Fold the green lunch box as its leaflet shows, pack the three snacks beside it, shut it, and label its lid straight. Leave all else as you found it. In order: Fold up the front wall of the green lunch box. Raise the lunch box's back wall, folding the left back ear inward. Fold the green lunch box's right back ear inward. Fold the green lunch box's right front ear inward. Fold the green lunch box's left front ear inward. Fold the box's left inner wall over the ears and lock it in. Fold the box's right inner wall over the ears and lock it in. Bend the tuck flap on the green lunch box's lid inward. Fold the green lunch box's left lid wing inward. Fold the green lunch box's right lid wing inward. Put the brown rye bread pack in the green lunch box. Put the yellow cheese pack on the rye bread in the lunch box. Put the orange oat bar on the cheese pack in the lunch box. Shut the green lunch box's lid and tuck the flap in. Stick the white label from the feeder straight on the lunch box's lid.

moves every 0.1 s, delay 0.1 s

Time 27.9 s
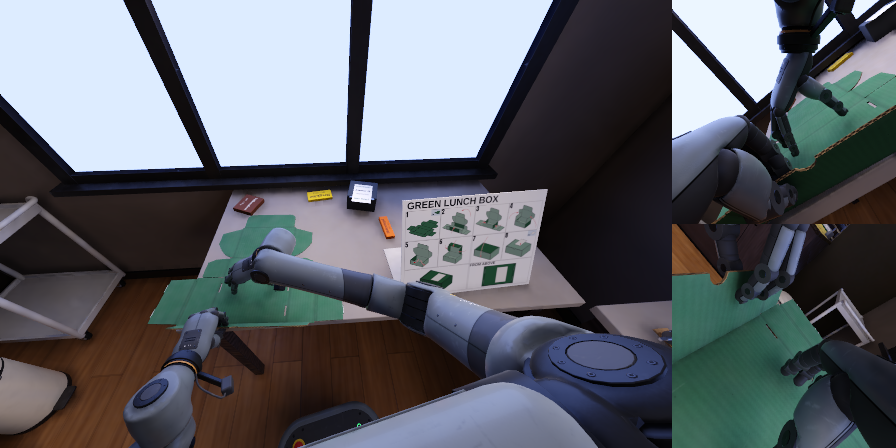C546 R434657336495598517401497484095t516491623i529603624m506602625r482603621e540608298 L424647303493592538516539409000t517460622i524446624m506443624r486441622e389591186 E486546

L501500499500493500500
R499499501e499497504 L501500500500492500500
R499499501e501494507 L501500500500492500500
R499500502e501494508 L501500500500492500500
R499500501499500500500e500495506 L501500501500493500500
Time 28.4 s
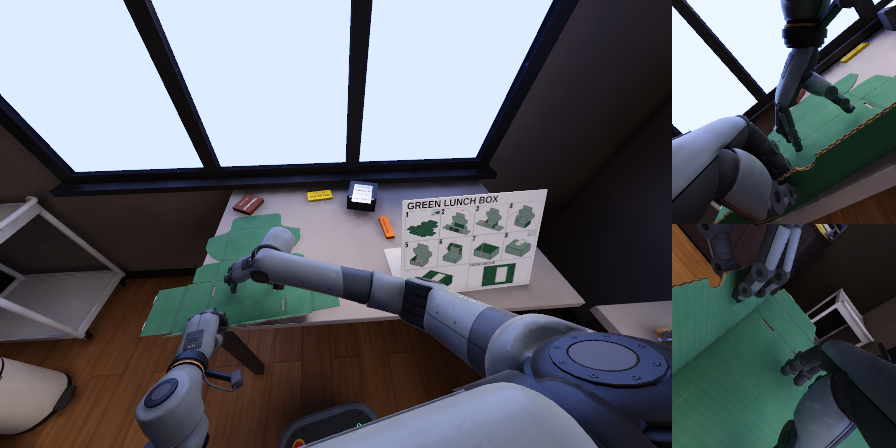C546 R433656336495598517401497484095t516491623i529603624m506602625r482603621e540607299 L424647302489592537527539412000t517459622i524445624m506444624r487443622e392595186 E486546

Re500497504 L501500501500495500500
R501500501 L501500500
hold
R500500500 L500500500
R499501500 Lt503486494i500506497m500503498r500504498
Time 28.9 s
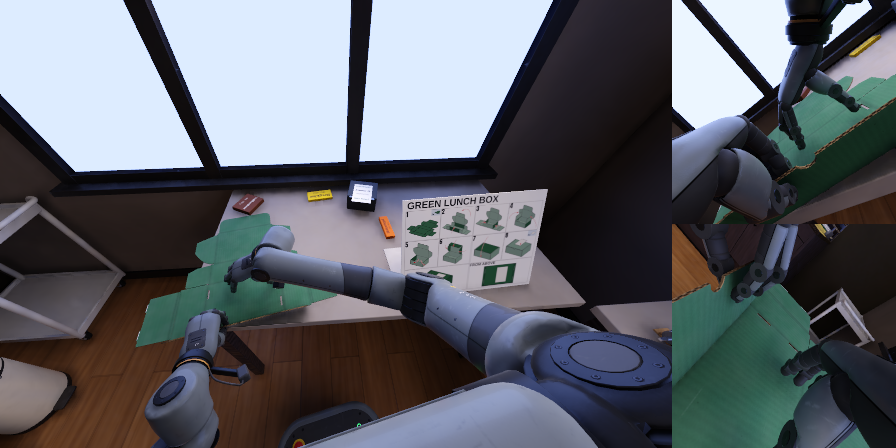C546 R433656337495598516401497484095t516491623i529603624m506602625r482603621e540605301 L424647303487592537531539413000t517459622i524445624m506444623r487443622e395598186 E486546

R498505500500498499500 Lt501495498i500502499m500501499r500502499
R496509501500496499500 Lt500501500i500499500m500499500r500499500
R495511502500495500500 Lt500501500i500499500m500499500r500499500
R495511501500495500500
R497507500 Lt500501500i500499500m500499500r500499500
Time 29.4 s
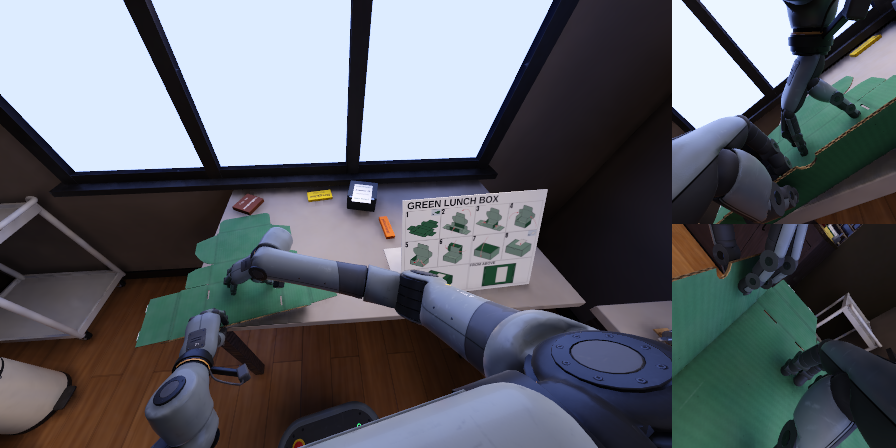C546 R431660338494599516402498479096t517490622i529602625m506602625r482603621e538604302 L424647303487592537532539413002t517461623i524444624m506442624r486442622e395598186 E486546

Lt500504500i500496500m500496500r500496500
Rt500502501 Lt500513501i501489501m500489501r499491499
Li501489501m500490501r499491499
Rt500503501 Lm500494501
Lm500498500
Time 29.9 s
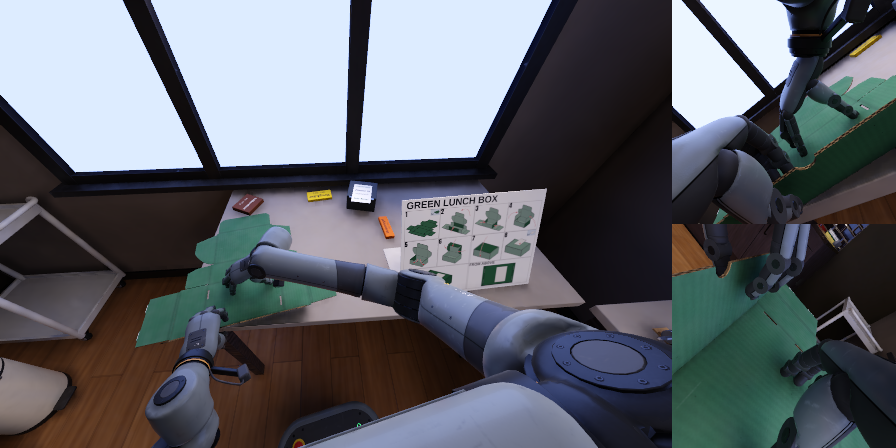C546 R430660338493598516403497477096t517490623i529601625m506602625r482603621e536604303 L424647303487592537532539414023t517473624i525433625m506432624r486433621e395598187 E486546

Rt500504501i500499500m500499500
Rt500510502i500497501m500498500
hold
Rt500507502i500498501m500499500 L499497499t500502500i500498500m500498500r500498500e495496501
Rt500505502i500499500m500501500 L500479494499501500500t500503500
Rt501504501 L498462492497504500500t500502500
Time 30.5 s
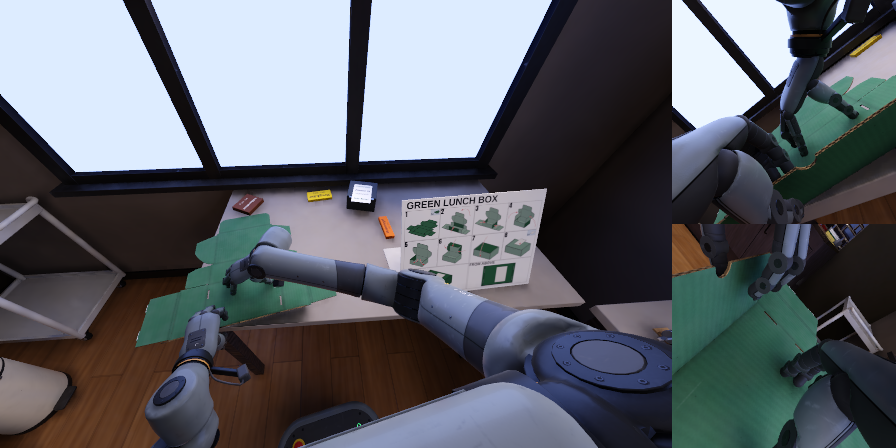C546 R430659338494598516403497477094t516491623i529601625m506601625r482603621e536604303 L424646302487592537532539414027t517475624i525432625m506431624r485431621e394598187 E486546

Rt500503501i500501500 L485464504491511499500t500504500i500496500m500496500r500496500
L472475520485518499500t500502500i500498500m500498500r500498500e450442532
Rt501502501 L467482529483521499500t500506500i501495500m500495500r500495500e450427544
R501507501m500501500 L468486530483521498500t500502500i500499500m500499500r500499500
Ri500502499 L469489528485519499500t500505500i501495500m500495500r500495500
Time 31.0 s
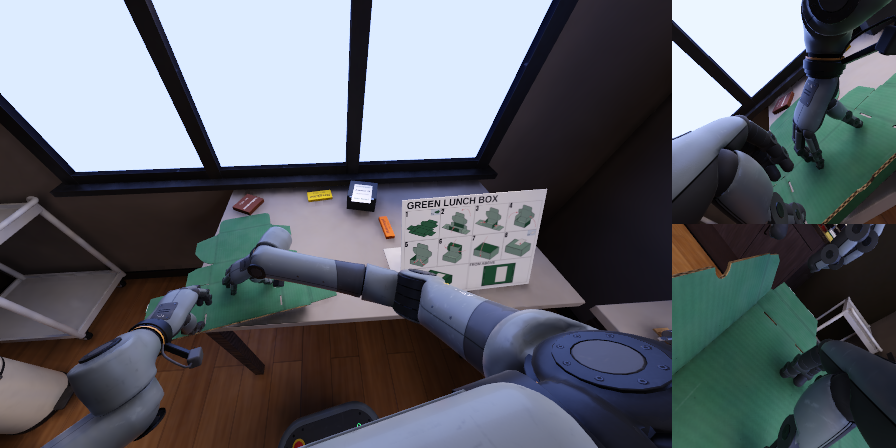C546 R430660338493598516403497477094t516490623i528600626m506602625r482603621e537604303 L416631307495598520508521402035t517479624i526427625m506427624r485427621e374572197 E486546

R501507500501500499500t500502501 L469491525487517500500
L467495524488517500500
L464501525489519501500t500502500i500498500m500498500r500498500
L464506527491522501500
L465513530497523499500
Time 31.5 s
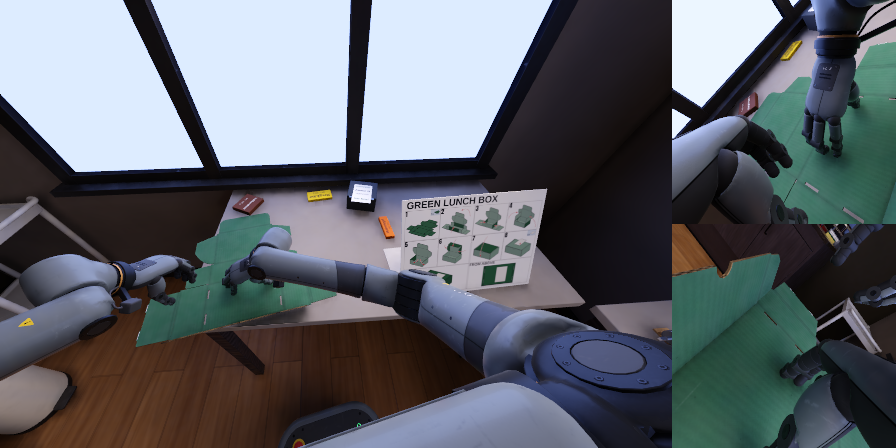C546 R430660338493598517403497477094t516490623i528599626m506602625r482603621e537604302 L398628320497600496472496404045t517484624i526422625m506422624r485422621e367551217 E486546

L467519533504521496500
L469524536511517492500
L472526537516513489500
L474527534516511489500
L476526531516510490500
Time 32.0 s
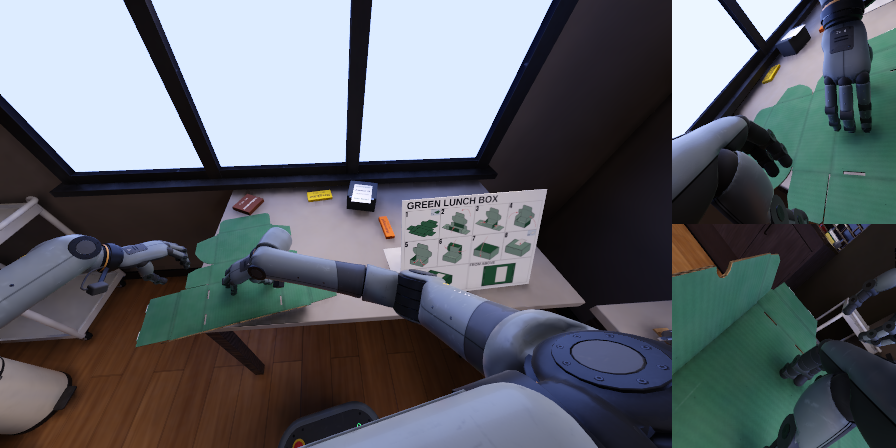C546 R430660338493598517403497477094t516490623i528599626m506602625r482603621e537604302 L382638339508599508441511420046t517484624i526422625m506421624r485421621e370571233 E486546

L484519521511506493500
L493509508
L497501501501500500500
hold
L498502500
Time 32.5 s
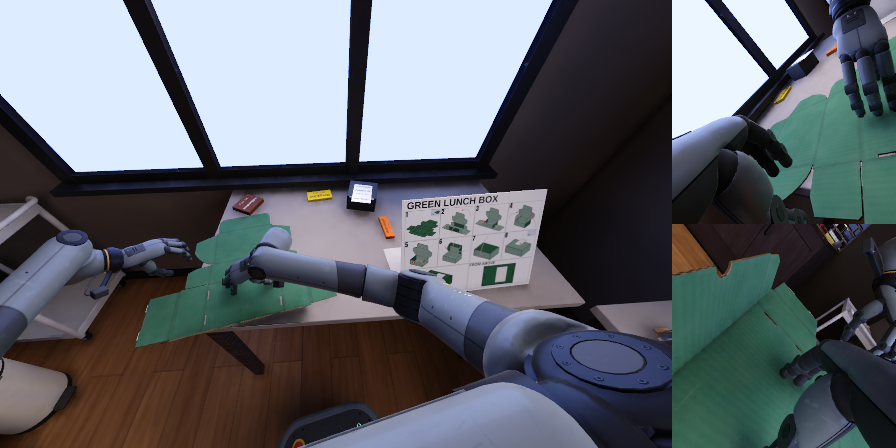C546 R430660338493598517403497477094t516490623i528599626m506602625r482603621e537604302 L376645348521595523436531430046t517484624i526422625m506421624r485421621e376583244 E486546

hold
hold
R502509501 L500500501
R501512501
R501515501
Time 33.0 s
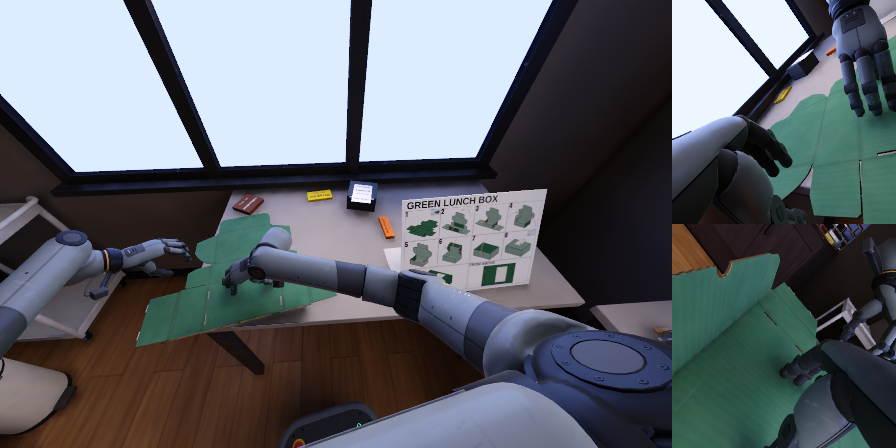C546 R430660338493598517403497477094t516490623i528599626m506602625r482603621e537604302 L375645348521595523436531430046t517484624i526422625m506421624r485421621e376583244 E486546

R502517501
R502519501 L498503501
R502520501 L497503502
R502520501499500497500 L497503503500500500500
L498503503
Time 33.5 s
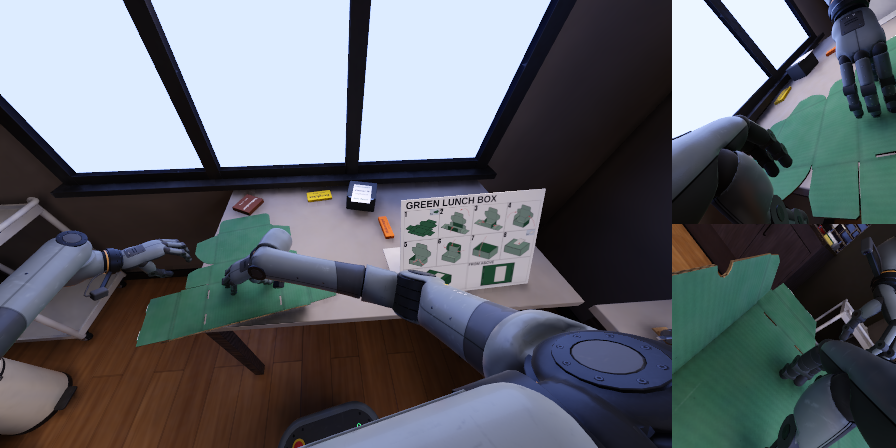C545 R429660338491598517403495477095t516488622i528598626m506602625r482603621e536604303 L375645349521595523436531430046t517484624i526422625m506421624r485421621e376583245 E486546

hold
L498502502
Lt500501500
R502521501 L499513503502503497500t500503500i500497500m500497500r500497500
R502522501 L501527504506508492500t500501500i500499500m500499500r500499500
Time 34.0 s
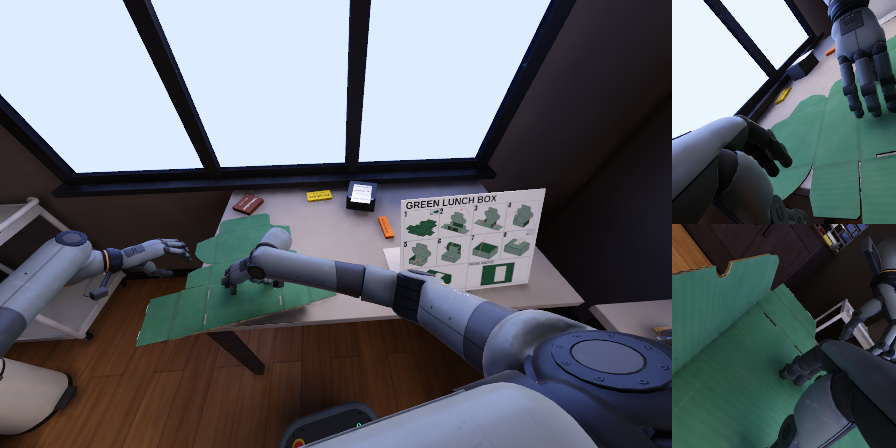C545 R429660338491598516403495477095t516488622i528598626m506602625r482603621e535604303 L375645349521595523435531431047t517485624i526422625m506421624r485421621e376583244 E486546

L503534504508508490500t500505500i500496500m500496500r500496500
L504534504509505490500t500501500i500499500m500499500r500499500
L507525503507503492500t500502500i500498500m500498500r500498500
L511514504504500494500t500498500i500501500m500501500r500501500
L507500504502497497500t500497500r500503500
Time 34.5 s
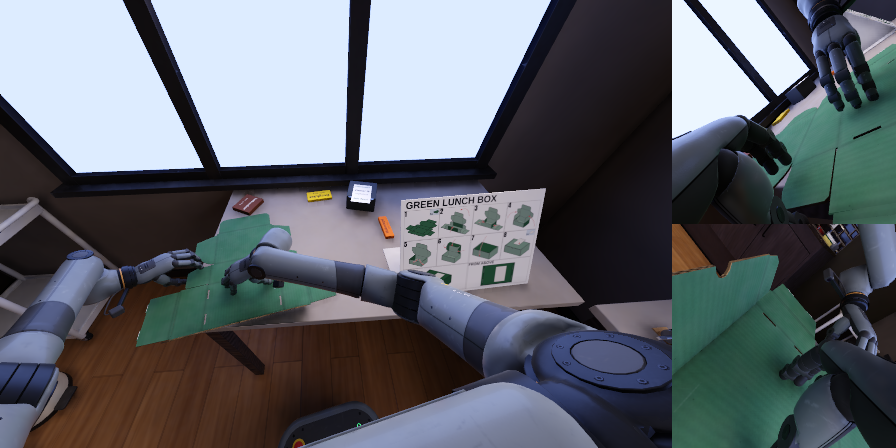C546 R429660338491598516403495477096t516488622i528597626m506602625r482603621e535604303 L379658350539586534436552443053t517488624i527419625m506418624r484418621e387590260 E486546

L501488502501495498500t501493500i500504500m500502500
L504481502501495499500t501488499i500506499m500503500r500505500
L512479506500497499500t501484498i499508499m500504499
L519479508501499498500t500502500i500499500m500502500r500499500e490496482
R503522502 L521481510503501496500r500498500
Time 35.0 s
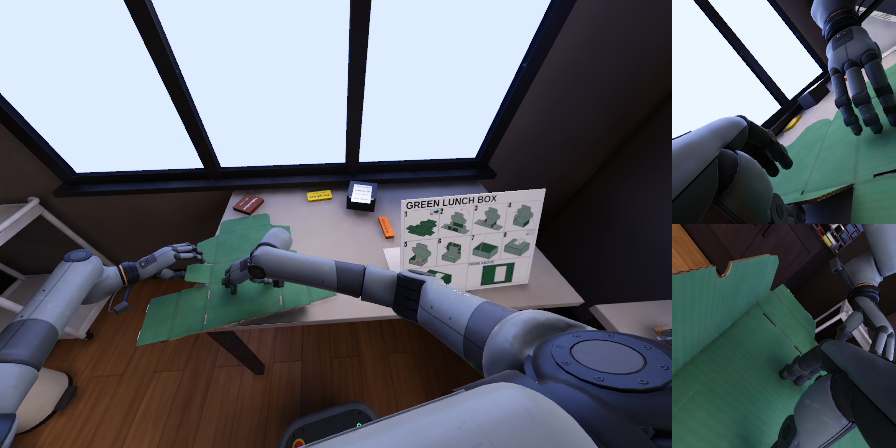C545 R429660339491598516403495477096t516487622i528597626m506602625r482603621e535604303 L385648351538584539441554441036t517477623i526426624m506422624r485423621e382593247 E486546

L523486511505502494500t500510501
L526492512506503493500t501505500i500499500
L529502512504504495500
L530511512
L526520511500502499500t501498500
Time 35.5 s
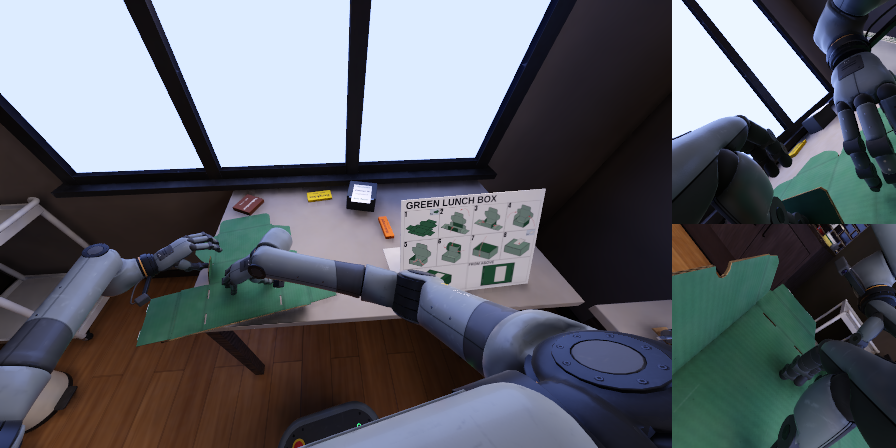C545 R429660339491598516403495477096t516488622i528597626m506602625r482603621e535604303 L401643356547577543443564448051t516489624i526422625m506422624r485421621e383595245 E486546

L521528509500502499500t501498500r500501500e512508512
L509515506498504502500t501496500i500501500
L493494502494508507500t501492500i500504500m500502500r500503500
L485486499492511510500t501487499i499507499m500504499r500502500
R502522501 L485492498491511512500t500486498i499509499m500505499r500504500
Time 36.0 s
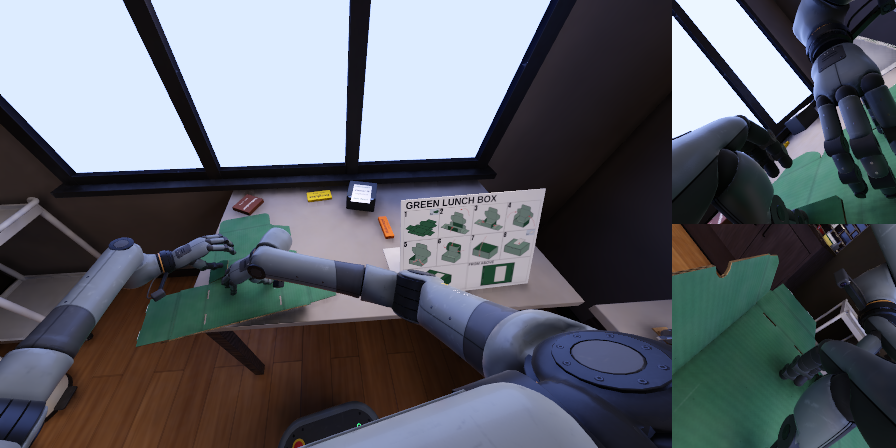C545 R429660338491598516403495477096t516488622i528597626m506602625r482603621e535604303 L406646357546582535434557451043t517483623i526424625m506423624r485423621e386595251 E486546

L488498499491510512500t500488498i499508499m500505499
L489499500492510512500t500491498i499507499m500506500r500505500
L488501500492508512500m500505500
L489502499493506512500t500495499i500505499m500505500r500505500
L490504499494505511500i500503500m500504500
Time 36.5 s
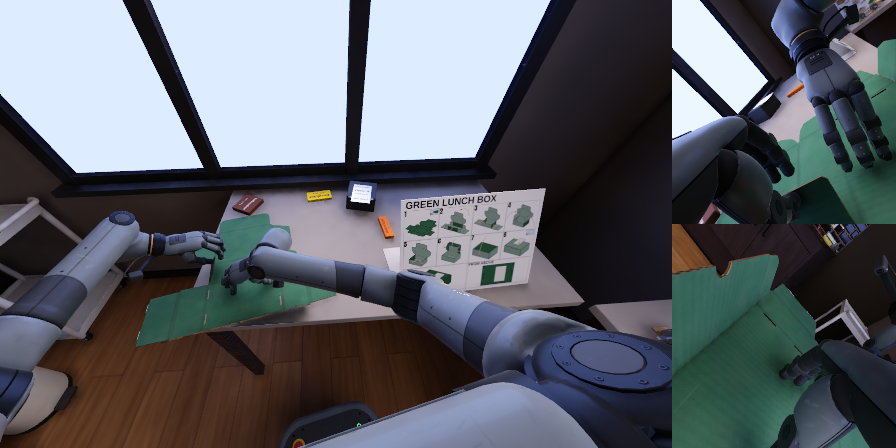C545 R429660338491598516403495477096t516488622i528597626m506602625r482603621e535604303 L400645354529595515415532458018t518468621i525435623m506431624r485429621e383586258 E486546

L490504499495505511500t500496500i500504500m500504500r500505500
L490504499495505511500m500503500
L490505499495505510500t500496500i500504500m500503500r501506500
L491505499495505510500t499509503i500495502m500498501r500501500
L491505499495505511500t499507503i500496502m500499501r500503500
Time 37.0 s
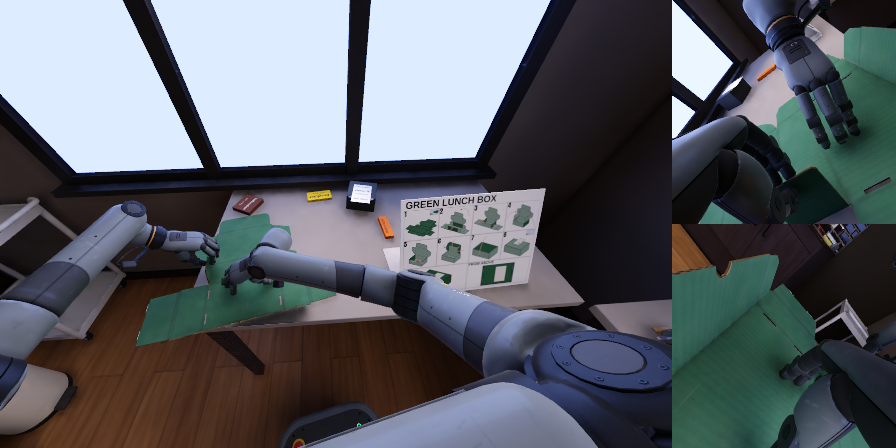C545 R429660338491598516403495477096t516488622i528597626m506602625r482603621e535604303 L395646352509599504407510465008t517463621i525440623m506436624r486436621e382581261 E486546

L493504500496503508500t500501501i500499500m500501500
Lt500500501i500502500m500503500
L497503502t501496499i500503499m500501500
Lt501492498i500505499m500501500r500502500
Lt501488496i499507498m500502499r500502500
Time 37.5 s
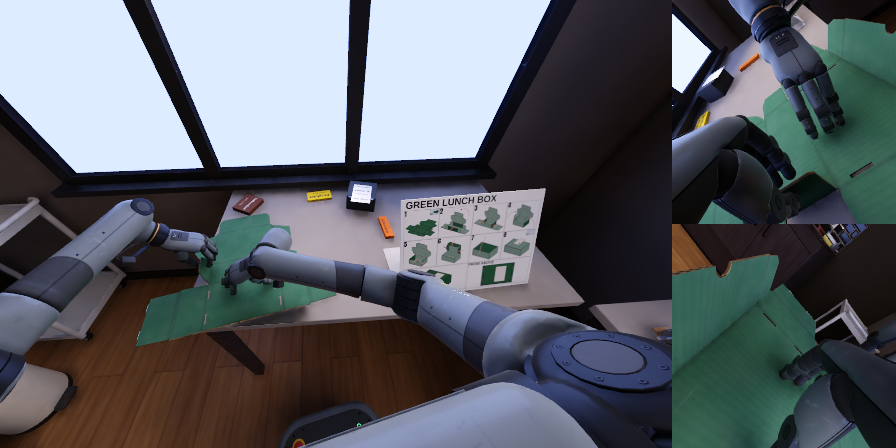C545 R429660338491598516403495477096t516488622i528597626m506602625r482603621e535604303 L393646351500600500405500468013t517467623i525438624m506437624r486438621e382579263 E486546

L498504503t501487496i499507498m500503499
Lm500503499r500501500
Li500504499r500504500
R503522501 Li500505499m500502500
hold
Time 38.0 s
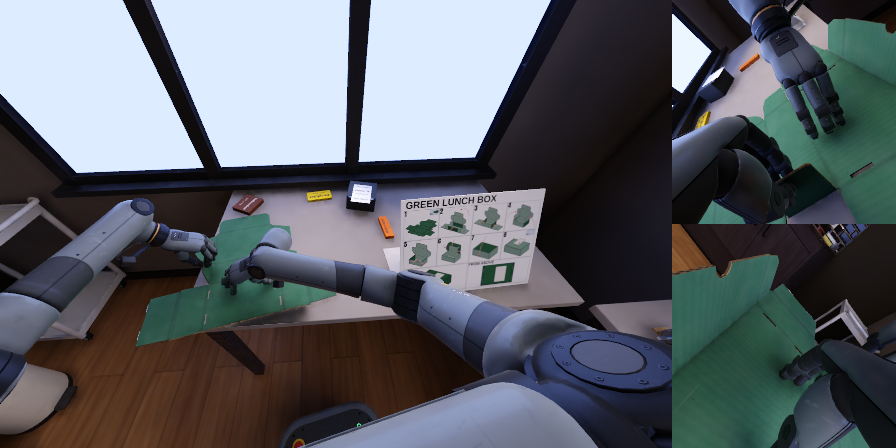C545 R429660338491598516403495477096t516488622i528597626m506602625r482603621e535604303 L394646351500600500405500468000t518458621i524443623m506440623r486441621e382579263 E486546

L497504503i500506498r500502499
L497505503t501493498m500502499r500502499
hold
Lr500501500
Li500506498m500501500
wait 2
L500500496501500500500t501491497i499507498m500502499r500502499e492497488
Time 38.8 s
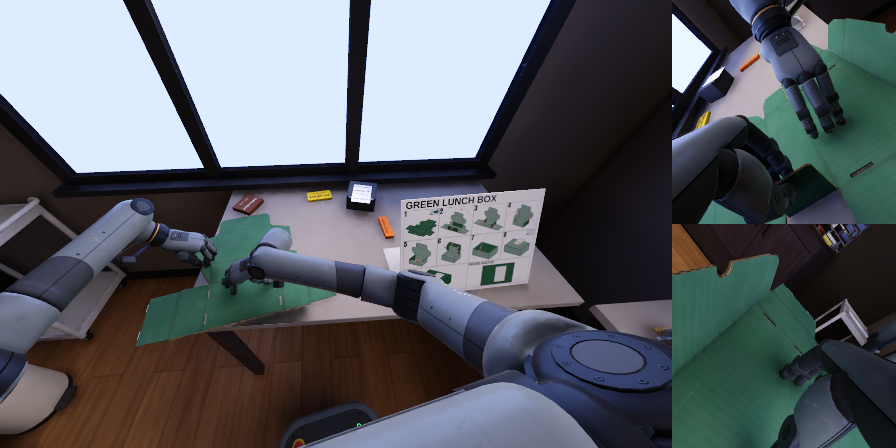C545 R429660339491598517403495477096t515488622i528597626m506602625r482603621e535604303 L393646351500600500405500468000t518458621i524444623m506441623r487443621e382579263 E486546

L503496489503499500500e484495475
L504495484503498500500t501490496i499508497m500503499
L504496481503497500500t502489496i499508497r500501500
L505499480502497500500t503488495m500502500
L506501480502498500500t504487495
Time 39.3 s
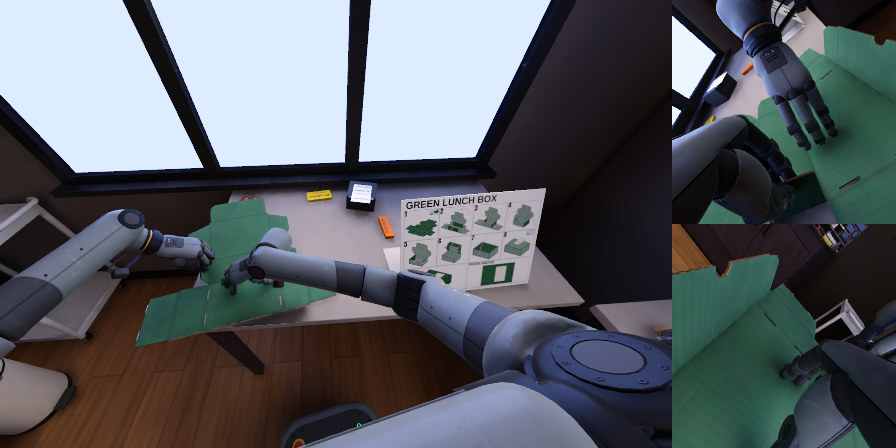C546 R429660338491598516403495477096t516488622i528597626m506602625r482603621e536604303 L396643343498600506406500465000t516459622i524445623m506442623r486442621e376577251 E486546

L506504481502498500500r500503499
L505506481503498500500i499508497
L505509481503498500500
L505512482502498500500t505487495
L505515483502497500500
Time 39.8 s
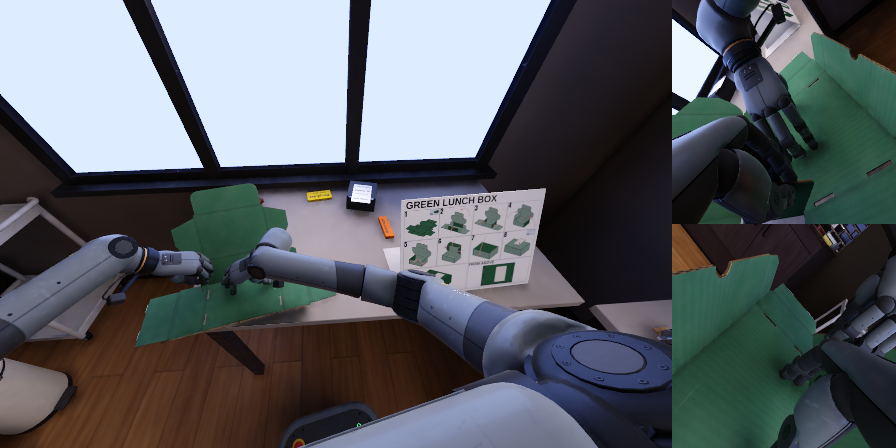C546 R429660338491598516403495477096t516488622i528597626m506602625r482603621e535604303 L399644333496599513408501461000t516458621i524444624m506442623r486442621e371575237 E486546

L505516485502498500500
L502512491501499499500i499509496
L500507497
hold
L500504500
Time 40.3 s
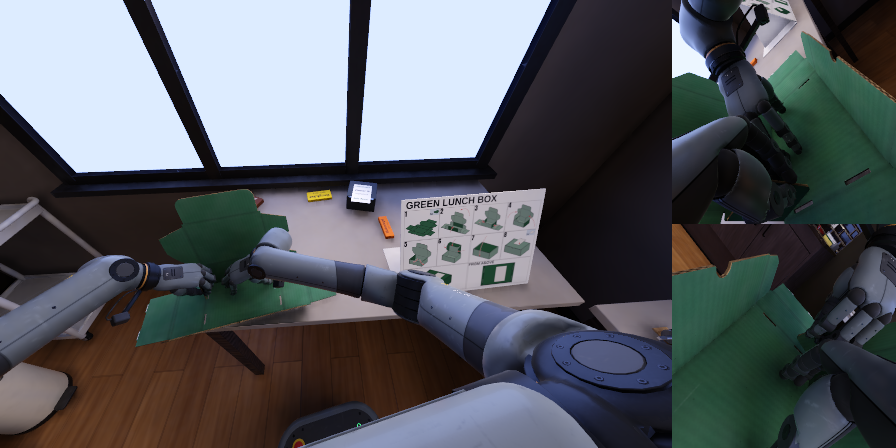C546 R429660338491598516403495477096t516488622i528597626m506602625r482603621e535604303 L401648328496599517409503459000t516458621i524444624m506442623r486442621e370574230 E486546

hold
hold
L498511502t505488496i499509497r500501500
L497519502498500500500t505490496i499508497m500501500e502505506
L496523504498500500500t504492497i499507498
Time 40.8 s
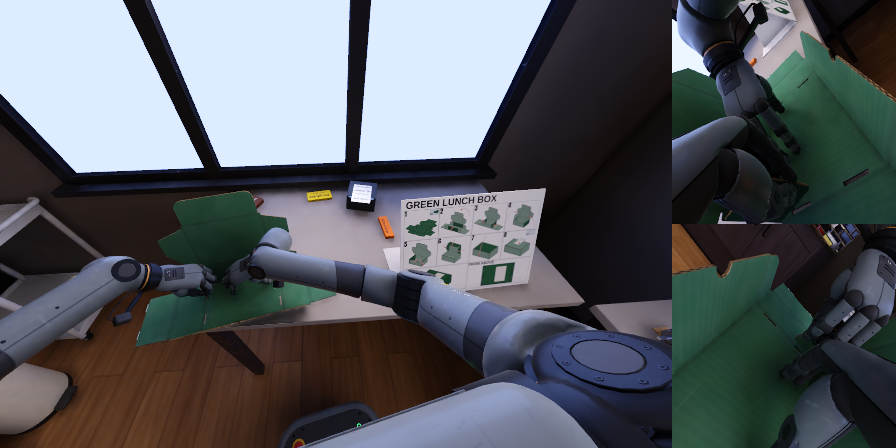C545 R429660339491598517403495477096t515488622i528598626m506602625r482603621e535604303 L402650328496599516409503459000t518458621i524444624m506442623r486443621e370575231 E486546

L495523507t502493498
L495517508499500500500t500494498m500501500
R502523502 Lt499495498
Lr500501500
L496507504m500499500
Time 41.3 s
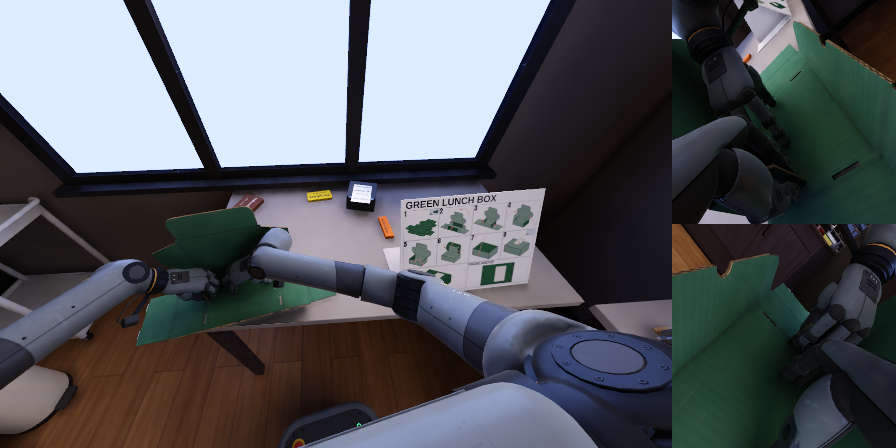C545 R429660339491598517403495477096t515488622i528598626m506602625r482603621e535604304 L401655329496599515409502459000t520458622i524444624m506443624r487443621e371578233 E486546

Lt498494498i499506497
L496510504t498495499i500506498m500501500r500501500
L496512504
L496513504
L496512503t500494498
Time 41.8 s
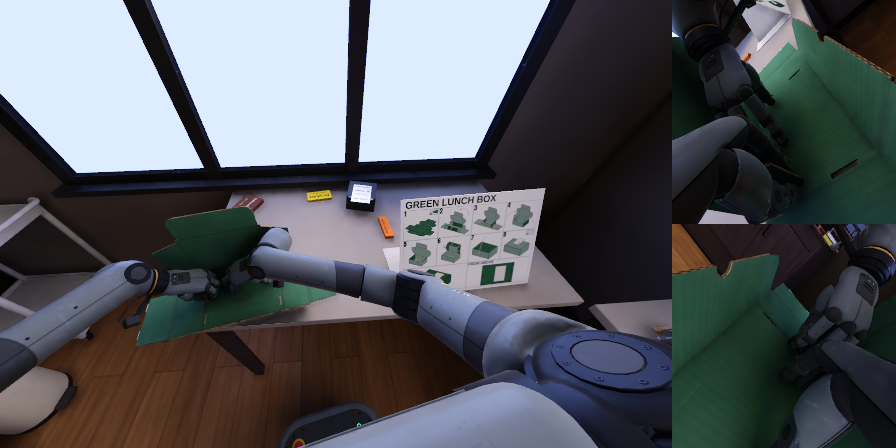C545 R429660339491598517403495477096t515488622i528598626m506602625r482603621e535604303 L401657329496599515409502459000t518459622i524444624m506443624r487444621e371578233 E486546

R502523501
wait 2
L497511502t501486495i499509497m500502499r500502499
L497513501t502477489i499515493m500505497r500504499
L497516501t503475487i499516493m500506497
L497518501t503474487i499517492r500503499
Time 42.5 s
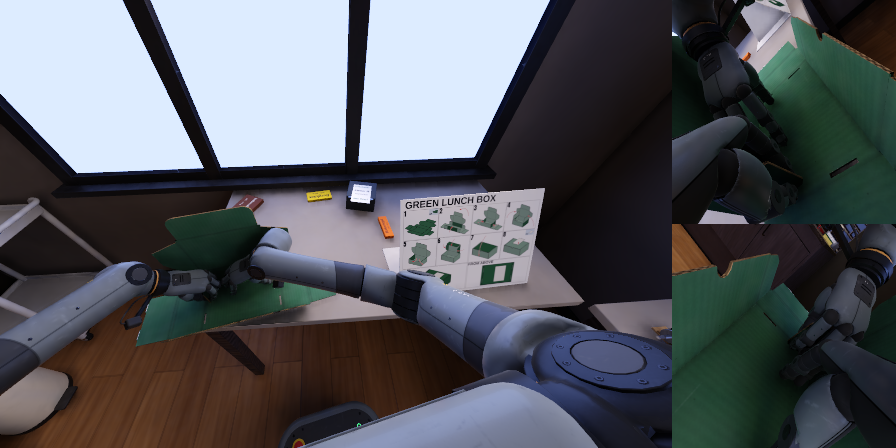C545 R429660339491598517403495477096t515488622i528598626m506602625r482603621e535604304 L401657329496599516409503459000t518459622i524445624m506444623r487445621e371579234 E486546

L497519500t503475488i499515494m500505498r500504499
L496520500
R502524502 L496521500
hold
hold
R502513502t502513504i500495500m500494500r501491500 L496521501
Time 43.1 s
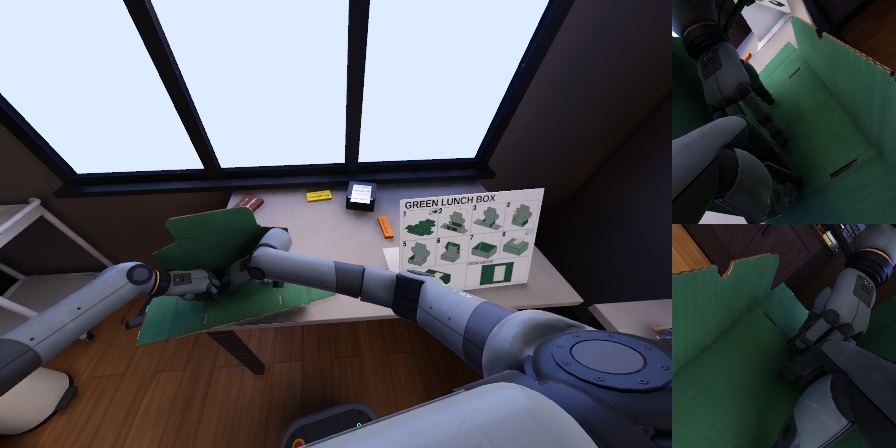C545 R429660339491598517403495478095t515488622i528598626m506602625r482603621e534604304 L401657330496599516409503459000t518459622i524446623m506445623r487446621e371579234 E486546

R503500501t502529505i499486501m500489500 L496522501
R506482499t503544503i498477501m500485500 L496522500
R508463499t503543499i498477499m500488500 L496521500
R508453498t502530495i499485498m500491500r500497500 L496520500
R505452498t499487499i500498499m500489501r502481500 L497519500
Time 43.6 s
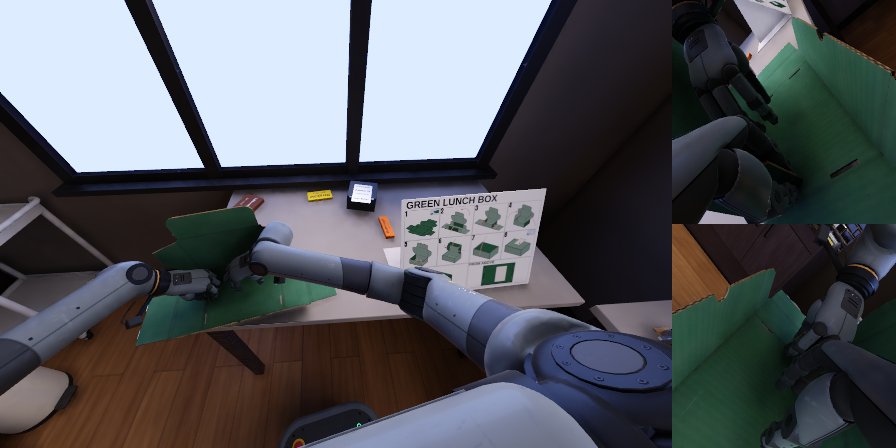C545 R432651337493598517403497477038t517528626i526577627m506588625r483594621e539603305 L402657329497599516409504459000t518459622i524446623m506445623r487446621e372579233 E486546

R499462499t499483499i500500499m500487500r502480500
R496483502t499478500i501507499m500496500r501490499
Rt500484498i501511499m500506499r500505499
Rt500489499
hold
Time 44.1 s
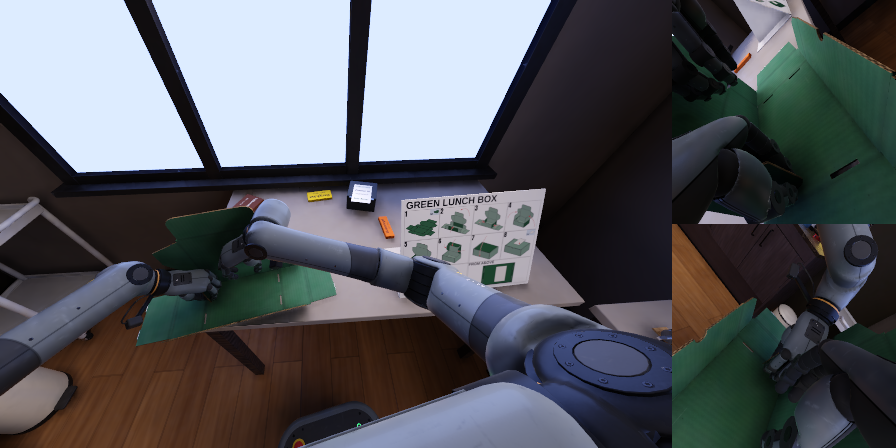C545 R434635336494598517403498477046t517516624i526578625m506579625r485578621e542600308 L402657329497599516409503459000t518459622i524446623m506445623r487446621e372579233 E486546

R498502503
R497497503
R493482504
R489468506
R486464509
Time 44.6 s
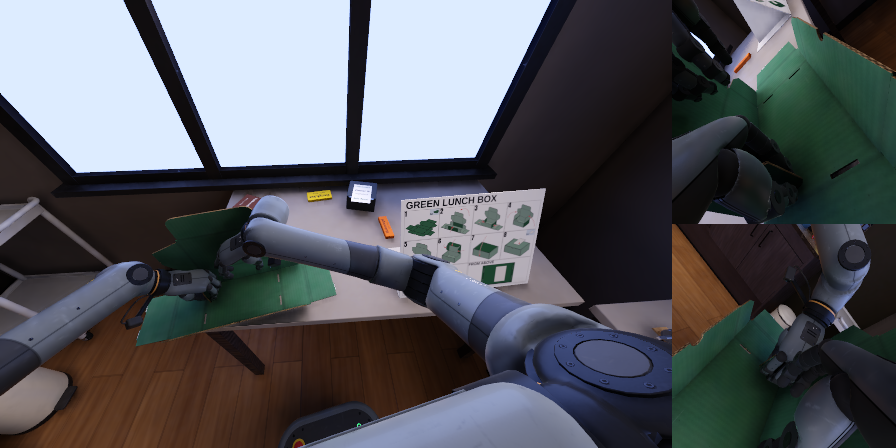C545 R433630336494598516403498477058t517510623i527584625m506584624r484584621e541599309 L402657329497599516409503459000t518459622i524446623m506445623r487447621e372579233 E486546

R485469515
R486484526
R487497535
R488502538
R493503530r500501501e491484507
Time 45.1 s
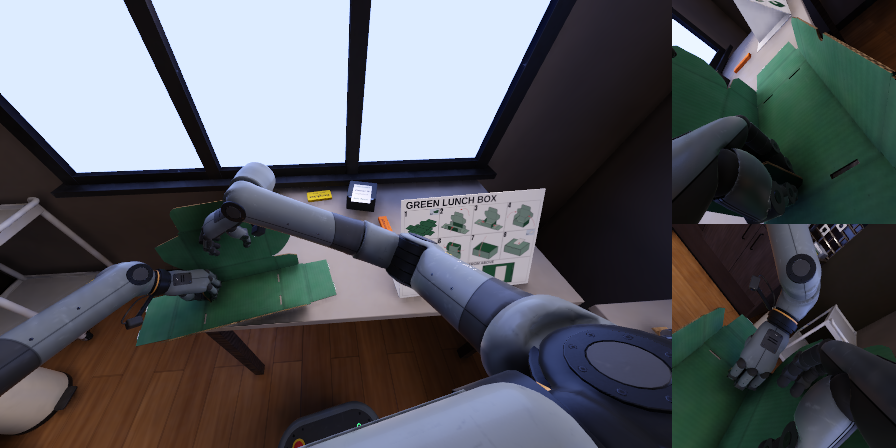C545 R427617345494599516403498477058t517510623i527584625m506584624r484584621e532589315 L402657329496599516409503459000t518459622i524446623m506445623r487447621e372579233 E486546

R506505502500500500500e512500503
R519506478 L497519500
R527508468499501500500
R529509470498503501500t500497500i500502500m500502500r500502500
R533513481495507502500
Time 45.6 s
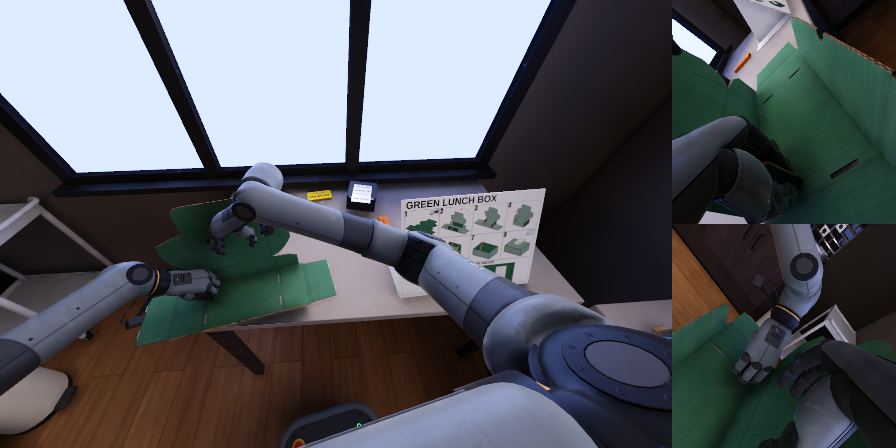C545 R433618342493598516403497477058t517510623i527584625m506584624r484585622e539591315 L402657329496599516409503459000t518459622i524446623m506445623r487447621e372579233 E486546

R537517492493510502500t500497500i500503500m500503500r500503499
R539520500491512503500t500497500i500503500m500504500r500503500
R538519504491513504500t500497500i500503500
R538519505491513504500t500496500i500504500m500504500r500504500
R533517505492511503500
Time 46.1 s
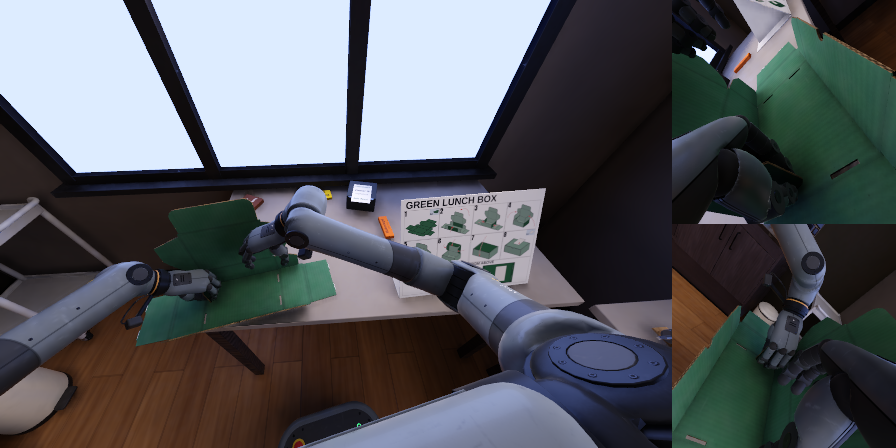C545 R453625336489599507401489497066t517506623i527588625m506589624r484589621e561602304 L402657329497599516409503459000t518459622i524446623m506445623r487447621e372579233 E486546

R517511504496506501500
R502505503499502500500
Rt500499500
R497503503499500499500
Rt502500501i500502500
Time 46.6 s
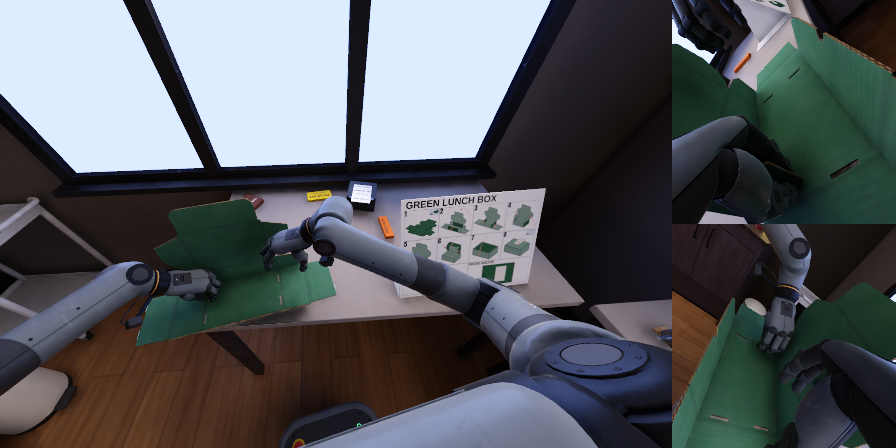C545 R463629336486599502401486508072t517503623i528591625m506591624r483591621e570605298 L402657329497599516409503459000t518459622i524446623m506445623r487447621e372579233 E486546

Rt523513502i501511498m500507501r500502500
Rt549538492i503527492m500522501r499511499
Rt555563474i504539481m500541493r497532492
Rt531577457i504536478m500547483r496541484
Rt496568458m500533482r496538479
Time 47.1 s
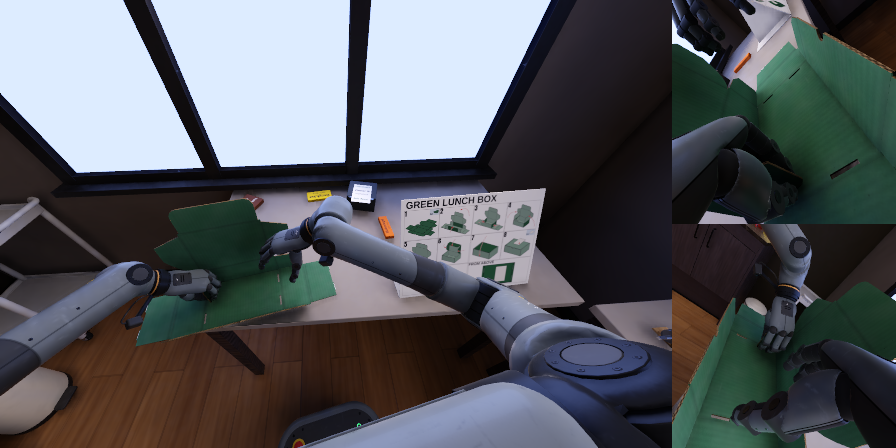C545 R463629336486599501401486508064t564534617i530616617m506614625r482604620e570605298 L402657329497599516409503459000t518459622i524446623m506445623r487447621e372579233 E486546

Rt483541473i501511491m500516488r498518488
Rt483519489i501505496m500509492r499509492
Rt494502501i500497503m500492506r500499500
Rt493493510i499488511m500439519r503466518
Rt488485516i498480516m500398492r508414508
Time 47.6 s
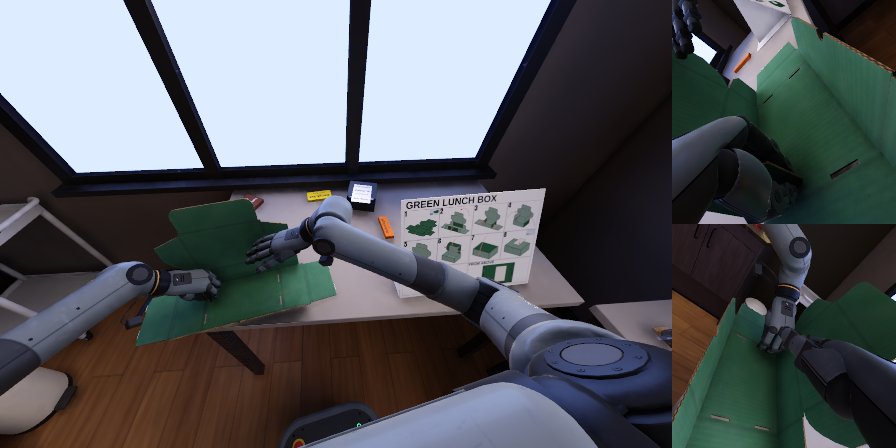C545 R463629336486599501401486508027t561601576i533640600m506648607r479641601e570605298 L402657329497599516409503459000t518459622i524446623m506445623r487447621e372579233 E486546

Rt479481515i497477515m500408450r508402466
Rt479484510i498484510r505434440
Rt487491504i499489505r501479450
Rt495495503
Rt498497502m500501494r500501495
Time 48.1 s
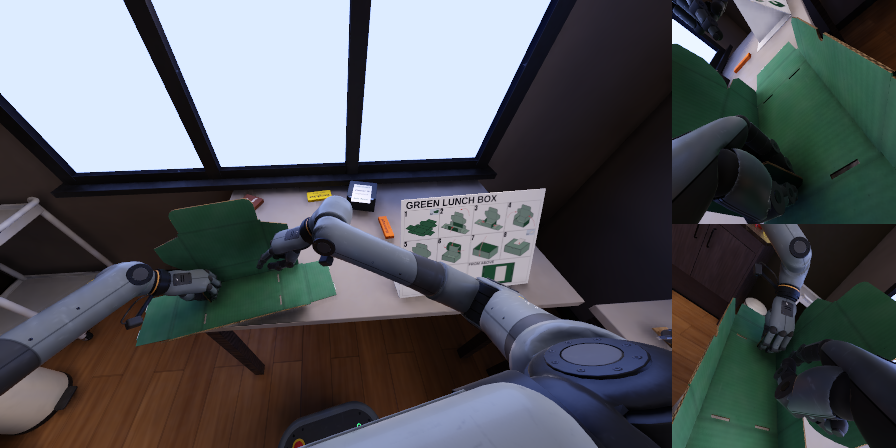C545 R463629336486599501401486508000t538580594i530613619m506539570r487537564e570605298 L402657329497599516409503459000t518459622i524446623m506445623r487447621e372579233 E486546

R503504507500501500500t498498501
R518512518500505501500t498499501
R533519529500509503500t499500499
R539522533500510503500
R537523534500510503500
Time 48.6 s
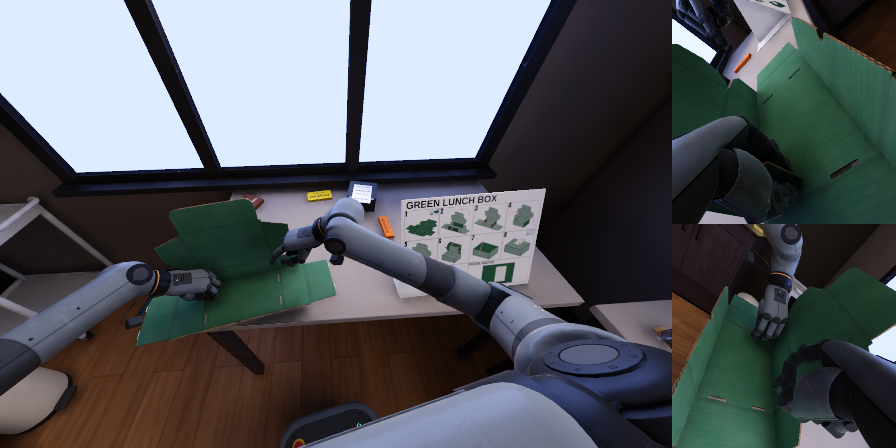C545 R471633342484599503402484515000t535577596i530610620m506540565r487538559e576605294 L402657329497599516409503459000t518459622i524446623m506445623r487447621e372579233 E486546

R528525537500509503500
R516528540500506503500
R501531543501503503500
R487530541501501503500
R477524525500500502500
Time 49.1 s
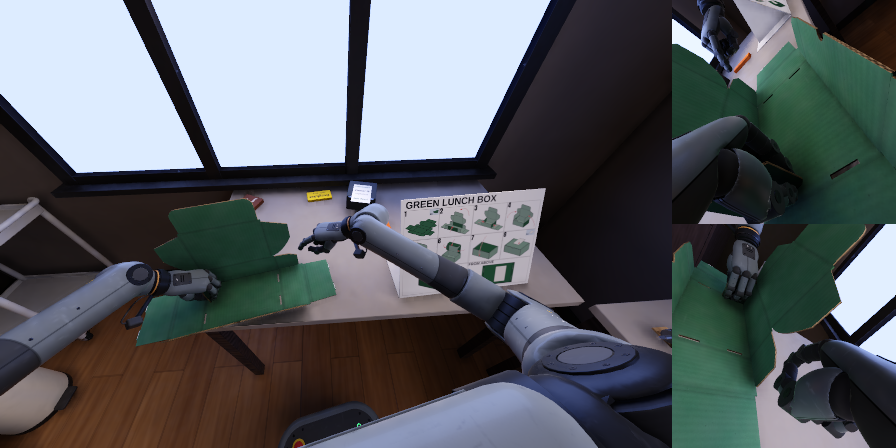C545 R484647362478597506407477528000t535577595i530610620m506540565r487538559e578605292 L402657329496599516409503459000t518459622i524446623m506445623r487447621e372579233 E486546

R474518507500501501500
R480511488501504500500
R488506473501507500500
R495503464500510500500
R496501461500512500500e504523456
